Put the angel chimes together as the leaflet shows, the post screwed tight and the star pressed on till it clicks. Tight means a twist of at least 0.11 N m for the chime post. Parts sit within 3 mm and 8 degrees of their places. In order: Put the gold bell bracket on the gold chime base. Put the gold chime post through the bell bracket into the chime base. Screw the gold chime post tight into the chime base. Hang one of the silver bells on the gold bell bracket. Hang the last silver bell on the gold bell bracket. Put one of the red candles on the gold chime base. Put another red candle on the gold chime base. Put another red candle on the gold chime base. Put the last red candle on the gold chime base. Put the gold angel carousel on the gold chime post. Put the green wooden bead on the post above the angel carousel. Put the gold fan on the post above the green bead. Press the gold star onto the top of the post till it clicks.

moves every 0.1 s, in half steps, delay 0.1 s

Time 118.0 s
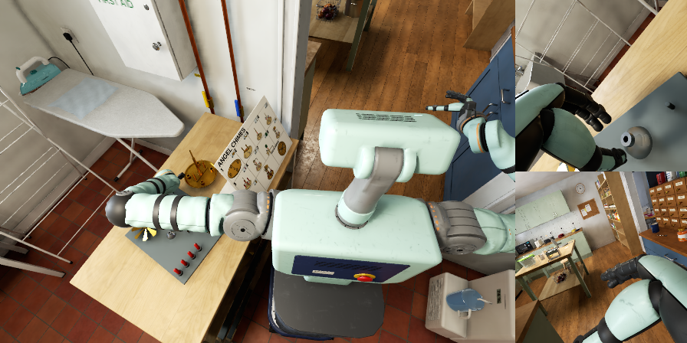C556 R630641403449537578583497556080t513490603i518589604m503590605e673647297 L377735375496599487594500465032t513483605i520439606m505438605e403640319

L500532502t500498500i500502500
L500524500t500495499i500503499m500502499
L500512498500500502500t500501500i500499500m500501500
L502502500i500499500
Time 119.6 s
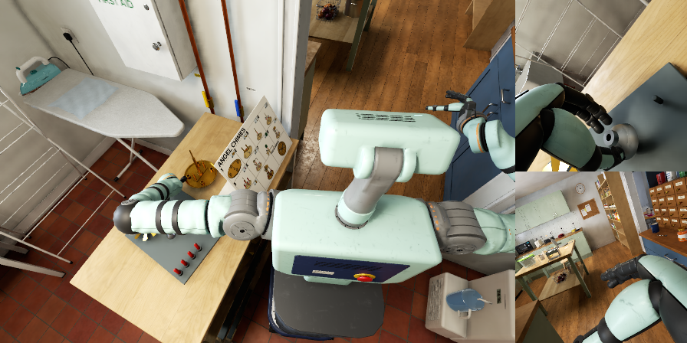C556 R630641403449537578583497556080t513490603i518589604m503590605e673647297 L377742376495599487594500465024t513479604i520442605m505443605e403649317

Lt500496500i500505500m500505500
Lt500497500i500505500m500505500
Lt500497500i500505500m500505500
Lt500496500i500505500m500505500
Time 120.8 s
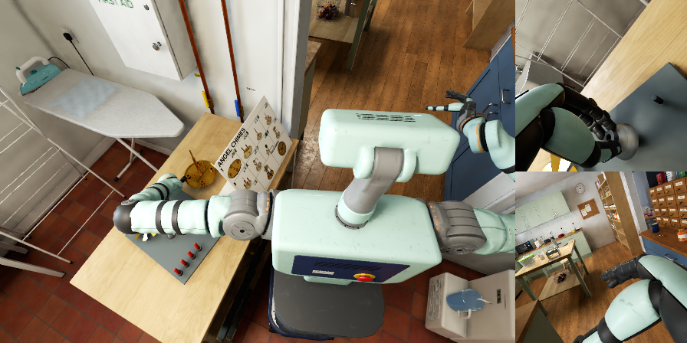C556 R630641403449537578583497556080t513490603i518589604m503590605e673647297 L377742376495599487594500465009t513473604i520452605m505451605e403649317

L500464498500502500500
L503436505504504501500
L507410514507506504500
L519404531511508507500
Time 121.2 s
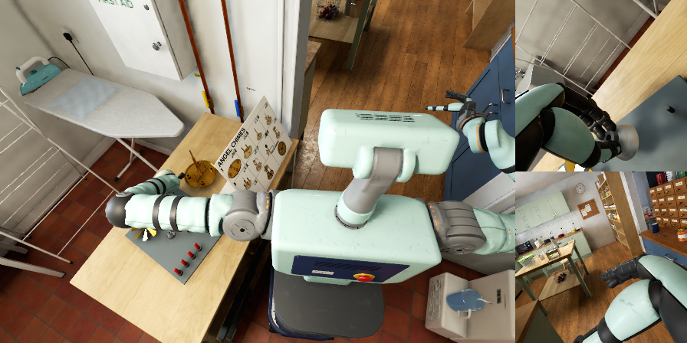C556 R630641403449537578583497556080t513490603i518589604m503590605e673647297 L377732377494599489593502463009t513473604i520452605m505451605e403640318

L535416552517510513500t501494499
L543436568525512514500
L543456577531512516500e488532481
L541466582527510515500e473590458
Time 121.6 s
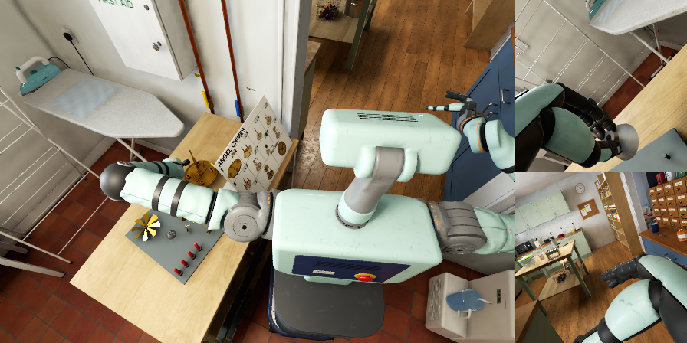C556 R631641403449537578583497556080t513490603i518589604m503590605e673647297 L384716390484599506589517457009t513473605i520452605m505451605e407621328

L542470589518510511500e480608481
L545470593505508503500
L546470598489506495500
L545470600476504488500
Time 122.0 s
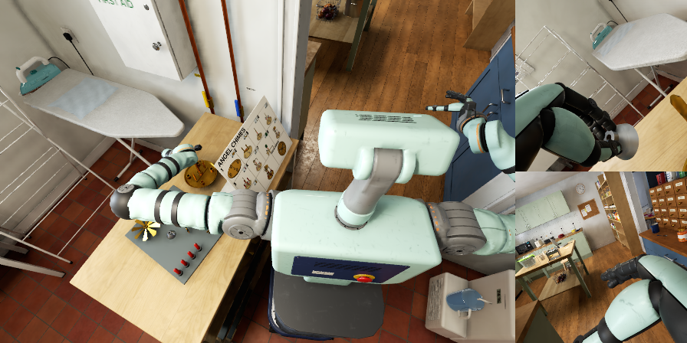C556 R630641402449537578583497556080t513490603i518589604m503590605e673647297 L393710409480597515585525454009t513473605i520452605m505451605e403641325

L544468597470504486500
L556470576470504486500
L572474541474506487500
L573498504483508492500
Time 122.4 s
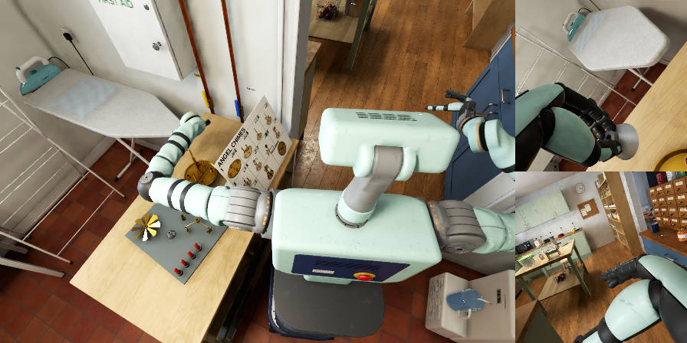C556 R631641403449537578583497556080t513490603i518589604m503590605e673647297 L405705427490599493585505448009t513473605i520452605m505451605e409656343

L560536474495508497500
L539564468500508498500
L517580482500506498500
L503574495500504500500
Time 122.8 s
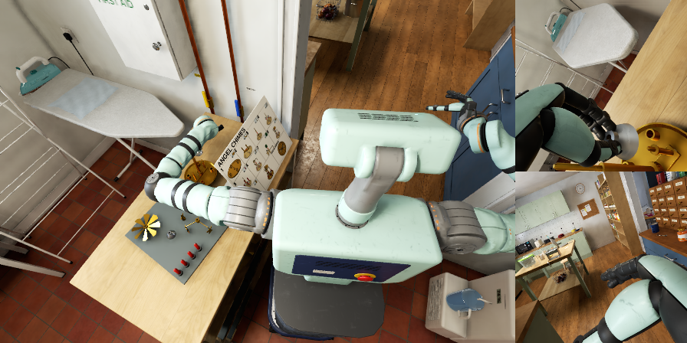C556 R631641403449537578583497556080t513490603i518589604m503590605e673647297 L417714423492599489582500443009t513473605i520452605m505451605e411660346

L500552500
L500526500
L500508498
hold
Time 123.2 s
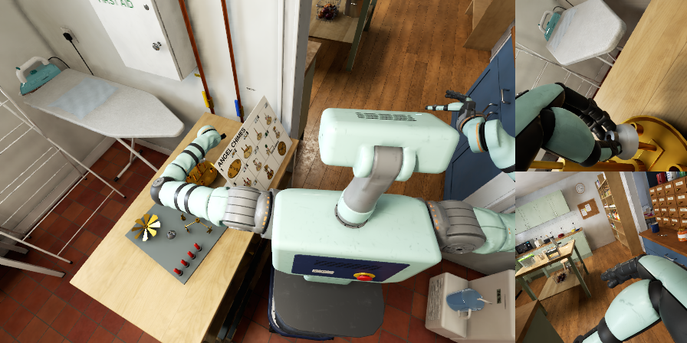C556 R630641403449537578583497556080t513490603i518589604m503590605e673647297 L417725424492599489582500442009t513473605i520452605m505451605e413667346

hold
hold
L500504498
L503512497498500500500
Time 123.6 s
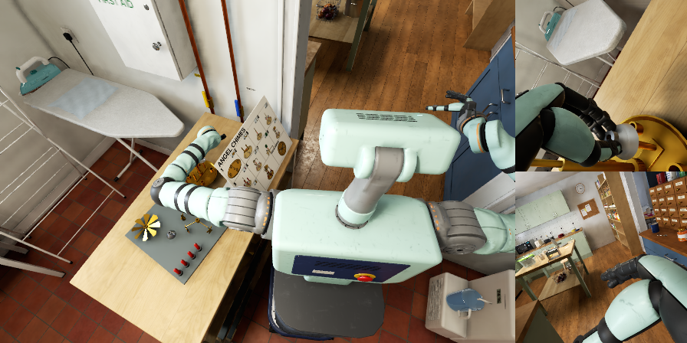C556 R631641403449537578583497556080t513490603i518589604m503590605e673647297 L417725423492599489582500442009t513473605i520452605m505451605e413667346

L503514497
L500514498500500502500
L500516498
L501518496498500501500
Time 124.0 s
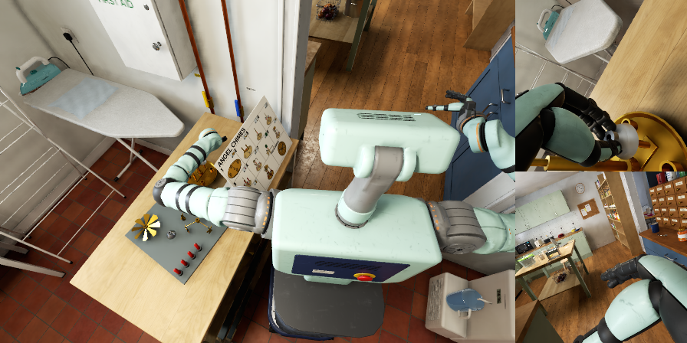C556 R631641403449537578583497556080t513490603i518589604m503590605e673647297 L417729423491599488582500442009t513473605i520452605m505451605e414669346

L501512496
L500502498500502502500
hold
hold
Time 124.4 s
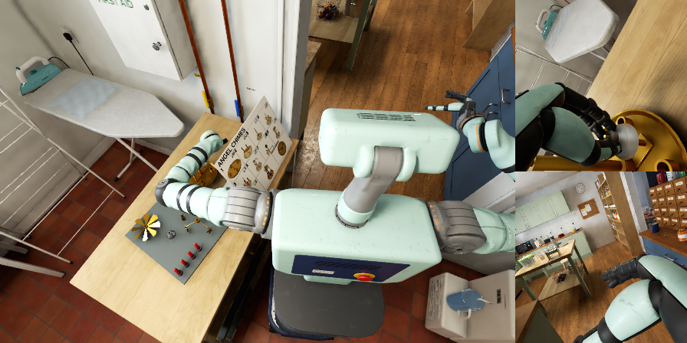C556 R630641403449537578583497556080t513490603i518589604m503590605e673647297 L417731423490599487581500442009t513473605i520452605m505451605e415671346

hold
hold
Lt500497499i500502499m500502499
Lt500499500i500499500m500500501
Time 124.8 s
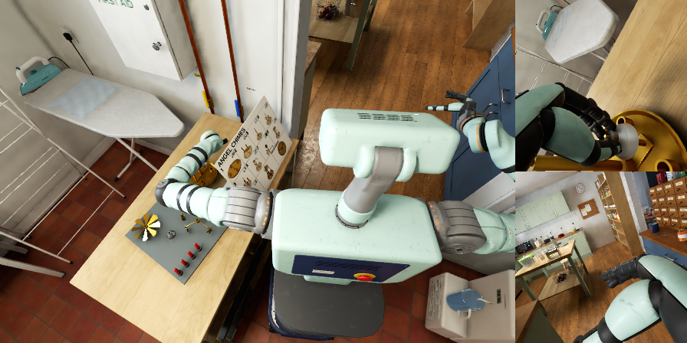C556 R631641403449537578583497556080t513490603i518589604m503590605e673647297 L417731423490599487581500441009t513473605i520452605m505451605e415671346

Lt500501500m500499500
Lt500502500i500498500m500498500
Lt500502500i500498500m500498499
L500496498t500503500i500497500m500497500
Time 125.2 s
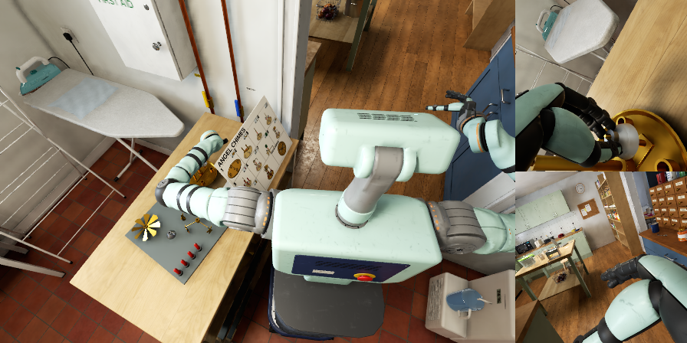C556 R631641403449537578583497556080t513490603i518589604m503590605e673647297 L417731423490599487581500441012t513475605i520450605m505449606e415671346

Lt500508500i500491500m500491500
Lt500506500m500492500
hold
hold
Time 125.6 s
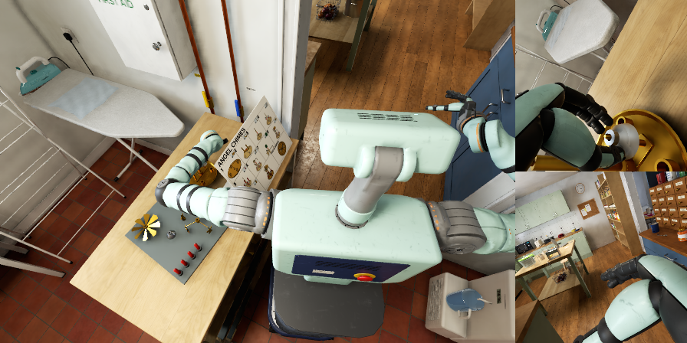C556 R631641403449537578583497556080t513490603i518589604m503590605e673647297 L417731423490599487581500442026t513481605i520442605m505441606e415671346

hold
hold
L500486498
L500466498
L493440502500508498500
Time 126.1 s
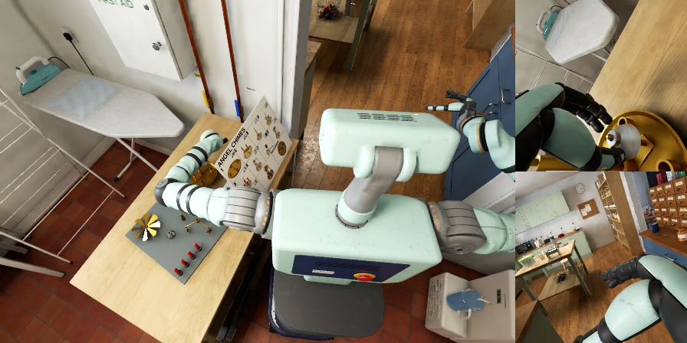C556 R631641403449537578583497556080t513490603i518589604m503590605e673647297 L417729423490599487581500442028t513481605i520441605m505440606e415670346

L485416511499518496500
L477406519500524492500
L465408524500530490500
L455418524501534488500
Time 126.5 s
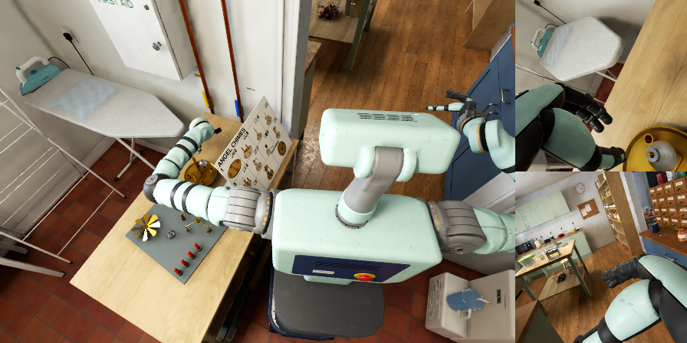C556 R631641403449537578583497556080t513490603i518589604m503590605e673647297 L413712427492599488572497430028t513481605i520441605m505440606e411660345

L450432521501534488500
L450446512502534490500
L452456501506534491500
L456466487508536494500
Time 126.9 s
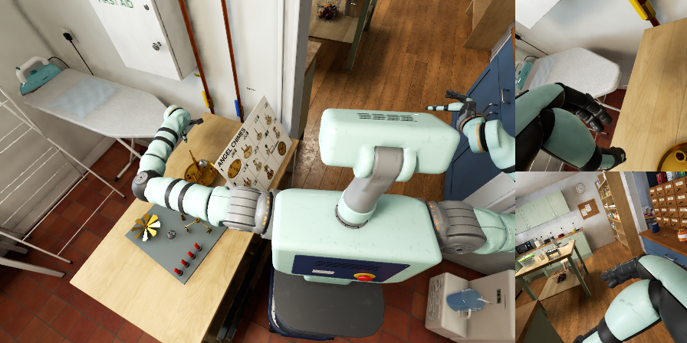C556 R630641403449537578583497556080t513490603i518589604m503590605e673647297 L403699431498600491551493414028t513481605i520441605m505440606e408651342

L459476473509536496500
L464484460509534496500
L469490451509534498500
L473496444510536500500
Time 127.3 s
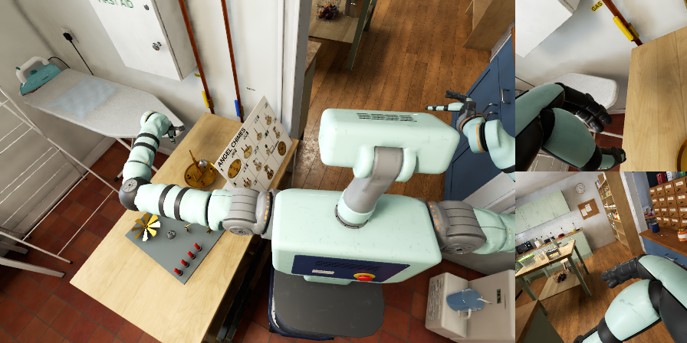C556 R630641403449537578583497556080t513490603i518589604m503590605e673647297 L394694425500600498526498403028t513481605i520441605m505440606e405645332

L477502435510536500500
L479506425508536502500
L484510416508536502500
L488516408507534504500
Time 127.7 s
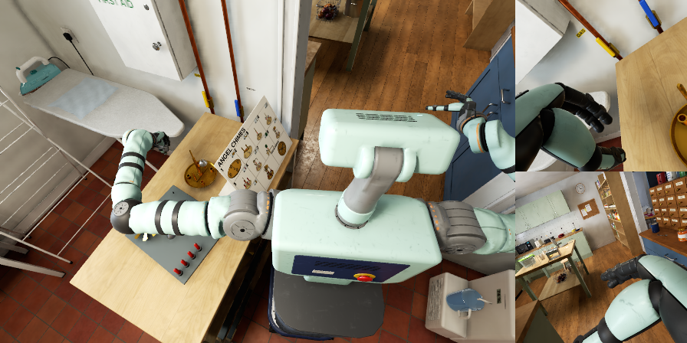C556 R630641403449537578583497556080t513490603i518589604m503590605e673647297 L389695411499600506499506400028t513481605i520441605m505440606e403647317

L491520403507534504500
L494524400507536506500
L498528399505538505500
L503530398502536507500
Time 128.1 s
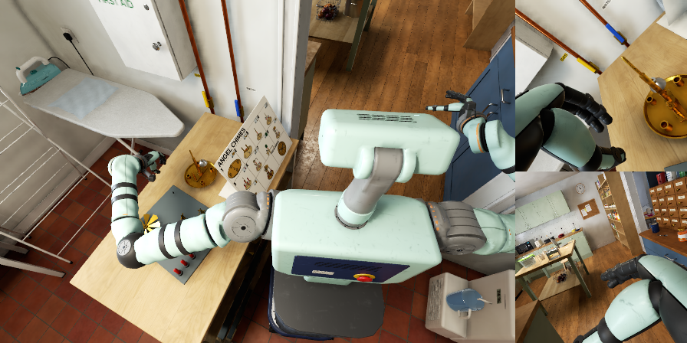C556 R630641403449537578583497556080t513490603i518589604m503590605e673647297 L386700390498599513473512405028t513481605i520441605m505440606e406659298

L507532399501536506500
L508536401501536506500
L510540402499536506500
L511544404496536507500
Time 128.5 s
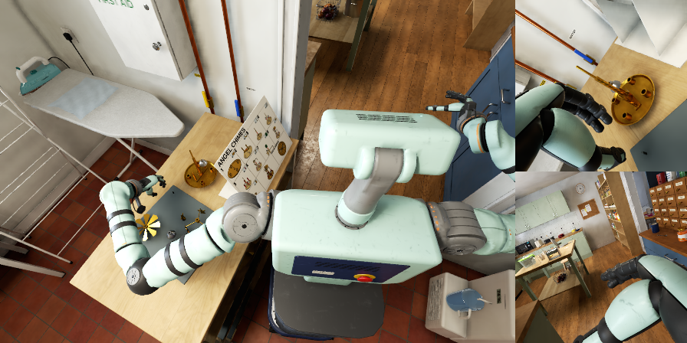C556 R630641403449537578583497556080t513490603i518589604m503590605e673647297 L387707368496598517448512415028t513481605i520441605m505440606e413666284

L511548406494536507500
L513556413492538508500
L515562423490538508500
L513570437490534506500
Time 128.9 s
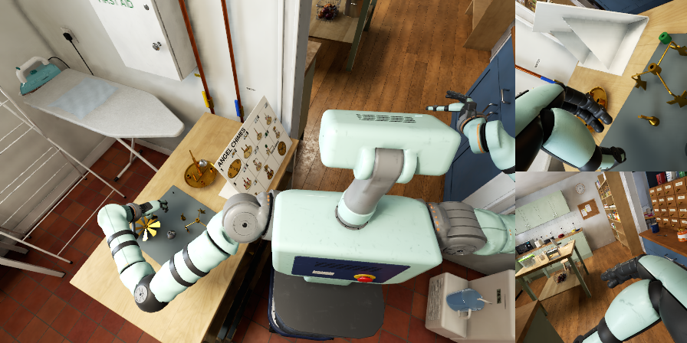C556 R630641402449537578583497556080t513490603i518589604m503590605e673647297 L388718348493599515427505432028t513481605i520441605m505440606e419669274

L510574459491530504500
L505566479493520502500
L504548493
L502526499498502500500
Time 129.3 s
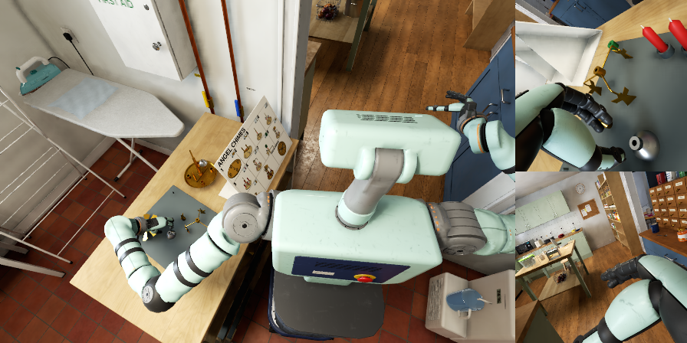C556 R630641403449537578583497556080t513490603i518589604m503590605e673647297 L390732339493599513416501446028t513481605i520441605m505440606e421674275

L502508500
hold
hold
hold
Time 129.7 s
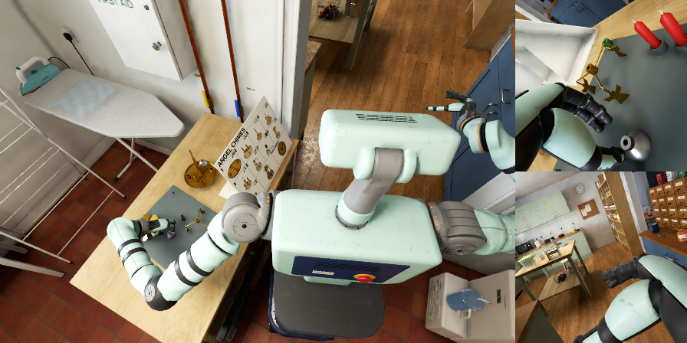C556 R630641403449537578583497556080t513490603i518589604m503590605e673647297 L390735339493599512415501447028t513481605i520441605m505440606e422676276

hold
hold
L501498502
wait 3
L500514502
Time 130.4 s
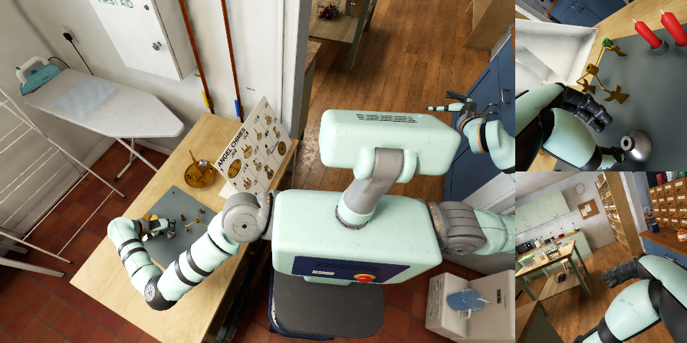C556 R630641403449537578583497556080t513490603i518589604m503590605e673647297 L390735340493599512415501447028t513481605i520441605m505440606e422676276

L497530503
L497532503
L500526502500500502500
L502514500
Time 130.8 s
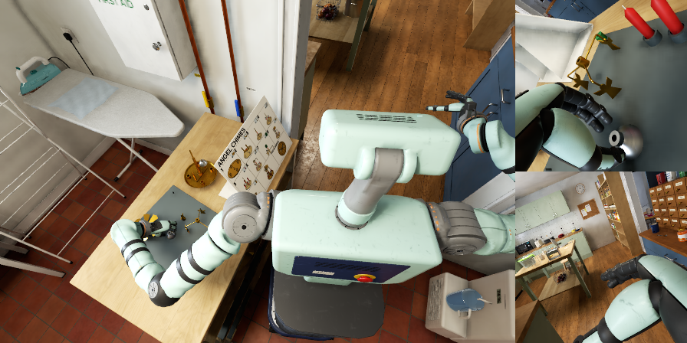C556 R630641403449537578583497556080t513490603i518589604m503590605e673647297 L390741340493599512415501447028t513481605i520441605m505440606e423680278

hold
hold
hold
Lt500496500i500503500m500503500
Lt500493500i500505500m500506500
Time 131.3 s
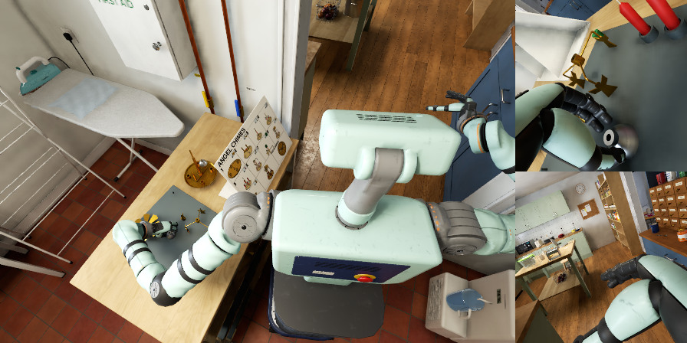C556 R630641403449537578583497556080t513490603i518589604m503590605e673647297 L390742340493599512415500447028t513481605i520441605m505440606e423681279

Li500505500
Lt500494500i500505500m500506500
Lt500495500i500505500m500506500
Lt500495500i500505500m500506500
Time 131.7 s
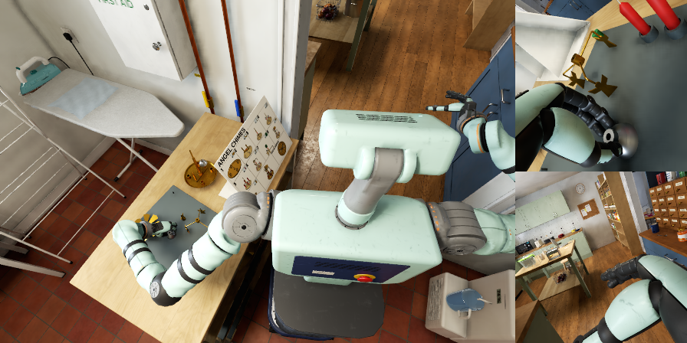C556 R630641403449537578583497556080t513490603i518589604m503590605e673647297 L390742340493599512415500447015t513474605i520446605m505447606e423681279

Lt500495500i500506500m500506500
Lt500499499i500506499m500501499
Lt500495498i499502499m500503498
Lt500492497
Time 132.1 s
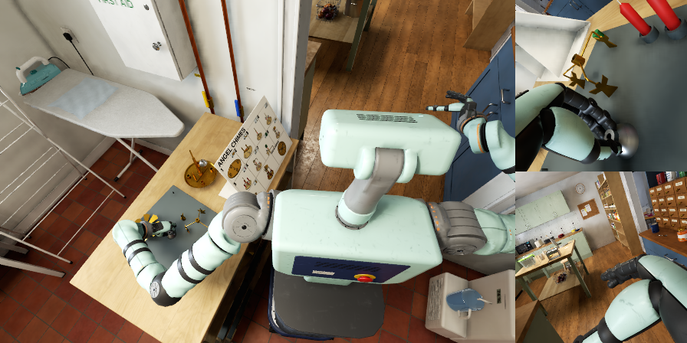C556 R631641403449537578583497556080t513490603i518589604m503590605e673647297 L390742340493599512415500447010t513474605i521451606m505450606e423681279

Lt501493498
hold
L500494500
L500476500500502500500
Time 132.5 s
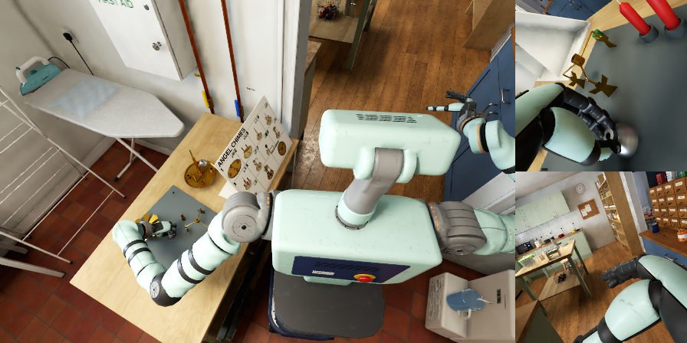C556 R630641403449537578583497556080t513490603i518589604m503590605e673647297 L390742340493599512415500447010t513472604i520449605m506450605e423681279

L501452502500506500500
L505426514500512502500
L509410531499518504500
L517422556500522508500
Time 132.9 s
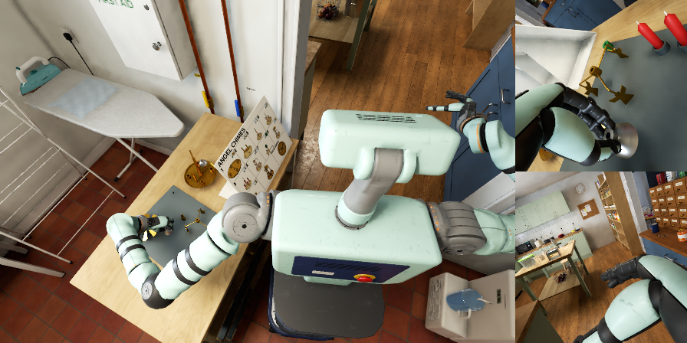C556 R630641402449537578583497556080t513490603i518589604m503590605e673647297 L390730342492599512412499453010t513472604i520449605m506450605e420675277

L524442580501524511500t500494499i500503499
L527464597501520513500e472498557
L530482604501518513500
L529488606500518508500
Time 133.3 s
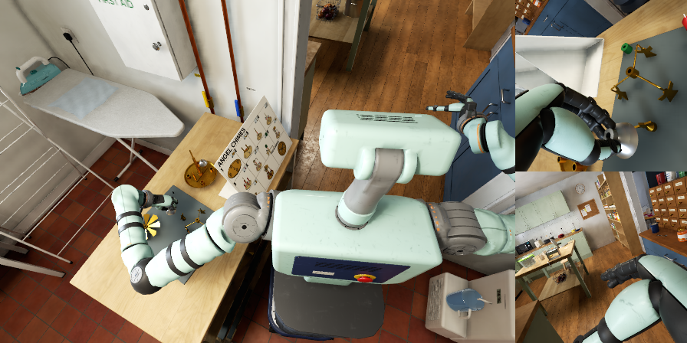C556 R630641402449537578583497556080t513490603i518589604m503590605e673647297 L395720360485598514406491468010t513472605i520449605m506450605e414669285

L530490604499518504500
L530492604500520498500
L528492604500520492500
L528490604499520487500
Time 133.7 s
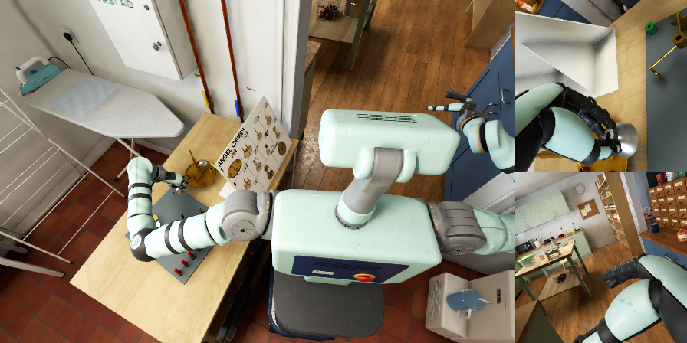C556 R630641403449537578583497556080t513490603i518589604m503590605e673647297 L402718383487598515402489482010t513472605i521450605m506450605e408669305

L525492601497520487500
L520508585497520489500
L517522564500518492500
L512528534501510494500
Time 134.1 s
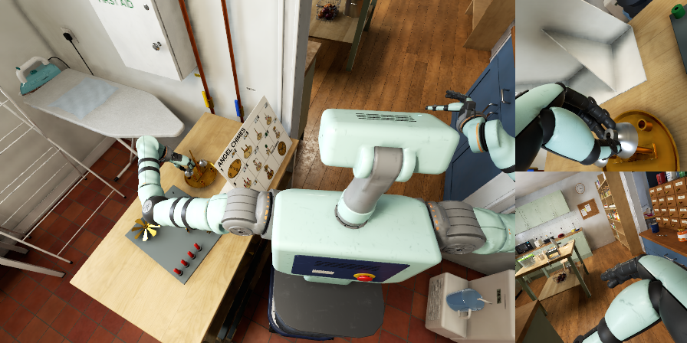C556 R630641403449537578583497556080t513490603i518589604m503590605e673647297 L407720403498599513400499497010t513472605i521450605m506450605e410670331

L506528510
L501516496
hold
L500498498
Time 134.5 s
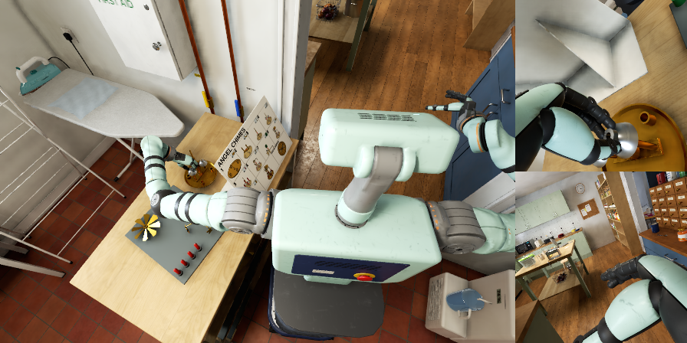C556 R630641403449537578583497556080t513490603i518589604m503590605e673647297 L408725406500599514400500500010t513472605i521450605m506450605e413673338

hold
L502498500
L500504500
L499510498
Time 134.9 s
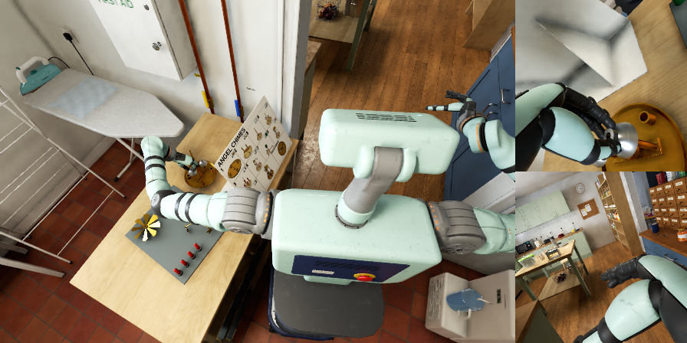C556 R630641403449537578583497556080t513490603i518589604m503590605e673647297 L408725407500599514400500500010t513472605i521450605m506450605e413673338

L499510498
L499508498
L500510498
L500514498502500500500
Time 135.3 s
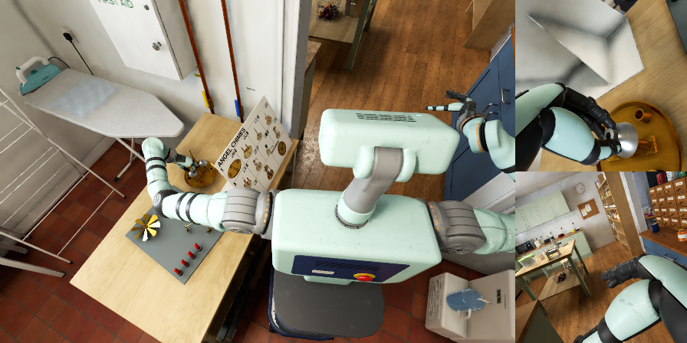C556 R630641403449537578583497556080t513490603i518589604m503590605e673647297 L408728406500599514400500500010t513472605i521450605m506450605e414674339

L500514498502500499500
L500512498
L500506498
L500500498
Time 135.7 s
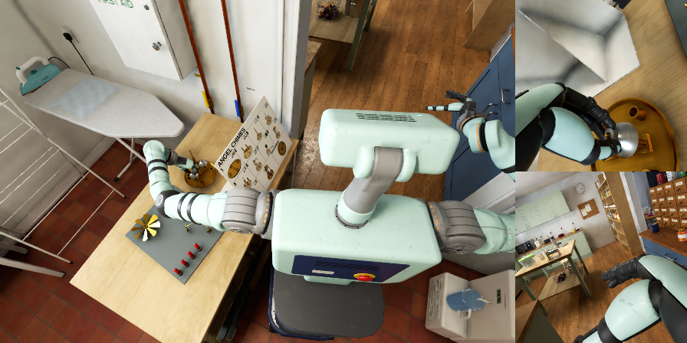C556 R630641403449537578583497556080t513490603i518589604m503590605e673647297 L408732406501599515400501500010t513472605i521450605m506450605e415676340

hold
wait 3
L501496496
hold
hold
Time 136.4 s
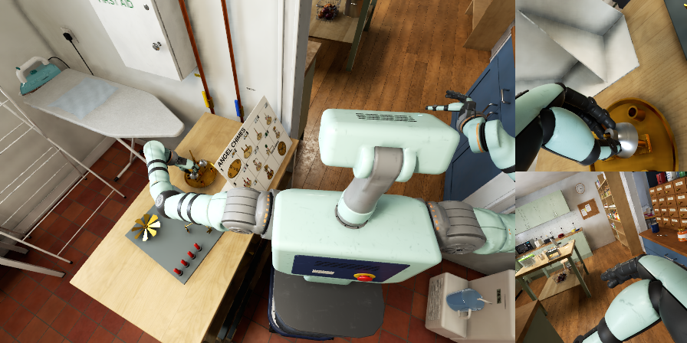C556 R630641403449537578583497556080t513490603i518589604m503590605e673647297 L408732406501599515400501500010t513472605i521450605m506450605e415676339

hold
L500498498t500497499i499501500m500501500
Lt501500500i500501500m500501500
Lt500501500i500499500m500499500
Lt500502500i500498500m500498500
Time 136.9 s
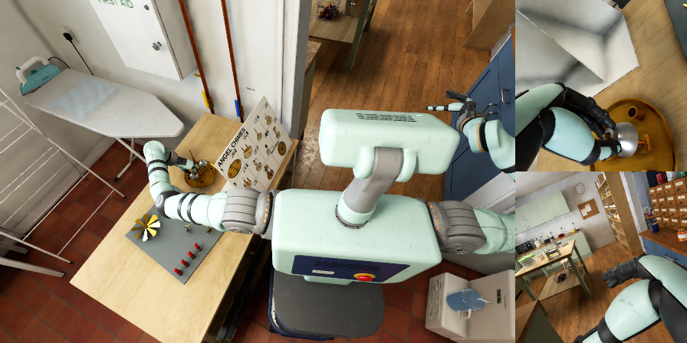C556 R630641403449537578583497556080t513490603i518589604m503590605e673647297 L408732406501599515400501500011t513473605i520449606m506450606e415676339

Lt500502500i500497500m500497500
Lt500503500i500497500m500497500
Lt500507500i500493500m500493500
Lt500505500i500495500
hold
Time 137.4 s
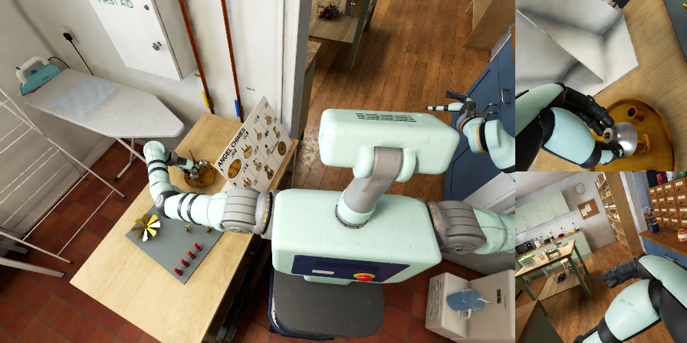C556 R630641403449537578583497556080t513490603i518589604m503590605e673647297 L408732406501599515400501500021t513478605i520444606m506444606e415676339

hold
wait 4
L500484498
L500464498
L502436492501502502500
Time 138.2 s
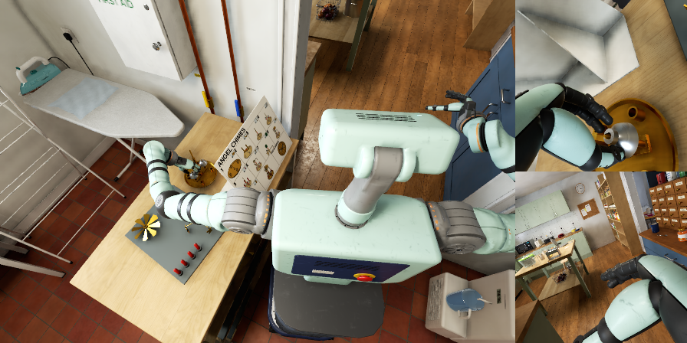C556 R630641403449537578583497556080t513490603i518589604m503590605e673647297 L408731406501599515400501500026t513480605i521442606m506441606e415676339

L506410485500504508500
L512398470498506516500
L516402452496508524500e466434438
L519414433498510526500e471436427
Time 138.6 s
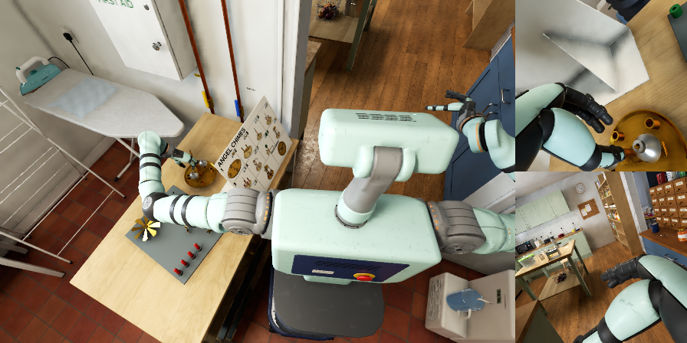C556 R630641403449537578583497556080t513490603i518589604m503590605e673647297 L408714403494599515400493502026t513480605i521442606m506441606e409666331

L521432415500512527500e479446410
L521456400501514521500e491470405
L516476393501512511500e503496398
L511494389501510502500
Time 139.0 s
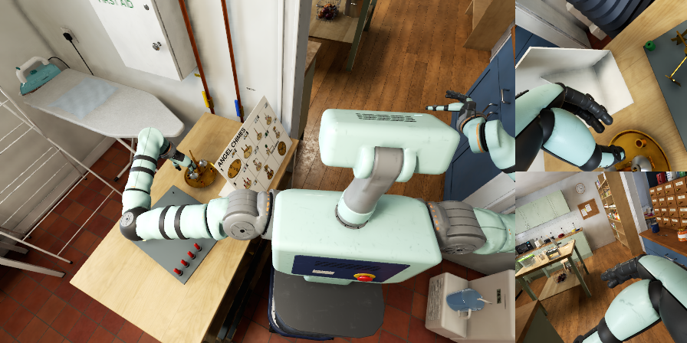C556 R631641403449537578583497556080t513490603i518589604m503590605e673647297 L412699386476596517404474511026t513480605i521442606m506441606e404656312

L507510388501508494500
L506520390501504488500
L509528395500502482500
L511536398499502479500
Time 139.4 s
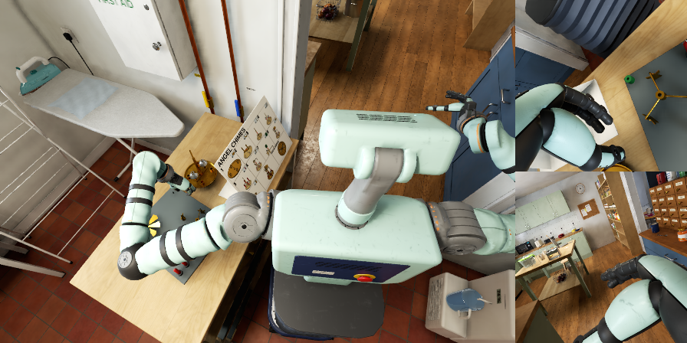C556 R630641403449537578583497556080t513490603i518589604m503590605e673647297 L414701362479595521404476515026t513480605i521442606m506441606e409661289

L512544400496500476500e551524420
L514550402494496474500e552522430
L515554407492496473500e550516440
L516556417490496475500e542514455
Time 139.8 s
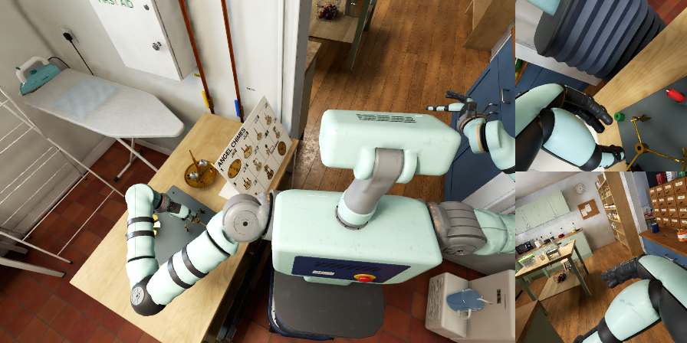C556 R631641403449537578583497556080t513490603i518589604m503590605e673647297 L417710340496598520401493514026t513480605i521442606m506441606e420666270

L517558430489496477500
L512552451492496484500
L505540479
L502526499
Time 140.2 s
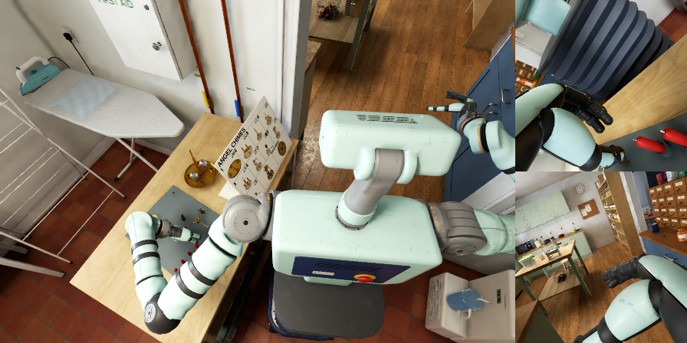C556 R631641402449537578583497556080t513490603i518589604m503590605e673647297 L421723324511598514401510511026t513480605i521442606m506441606e428670263

L501510502
hold
hold
hold
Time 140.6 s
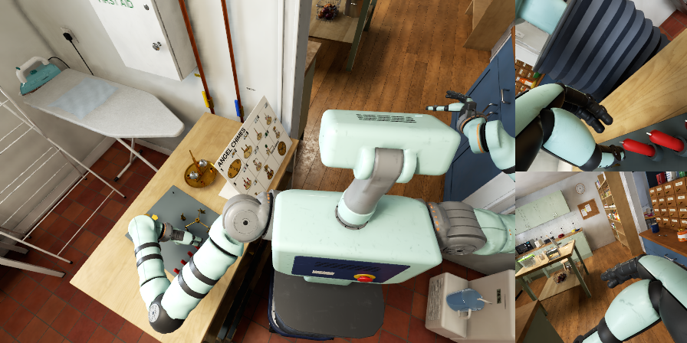C556 R631641403449537578583497556080t513490603i518589604m503590605e673647297 L421726324512598514401510511026t513480605i521442606m506441606e429672263

hold
L500498502
L499498504
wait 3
L500508502t500499500i499501500m500501500
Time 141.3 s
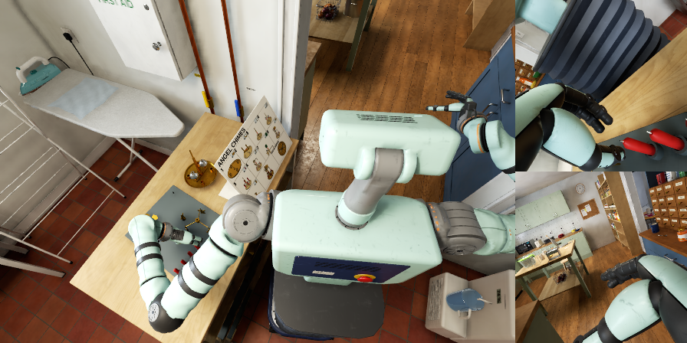C556 R630641403449537578583497556080t513490603i518589604m503590605e673647297 L421727324512598514401510511026t513480605i521442606m506441606e429672264

L498520501
L498528501
L500528502
L500522500
